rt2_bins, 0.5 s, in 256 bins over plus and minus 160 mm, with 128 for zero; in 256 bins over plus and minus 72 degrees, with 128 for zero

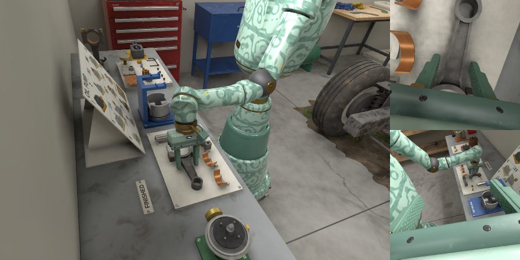R 365 -48 450, -17 90 -40, 98 21 6, 110. L 389 508 18, -7 25 -96, 96 29 1, 49. Base. Camera 460 1061 612, -12 -77 -63, -99 9 8

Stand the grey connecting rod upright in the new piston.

0 128 128 128 128 128 128 0 128 128 128 128 128 128 208 128 128 128
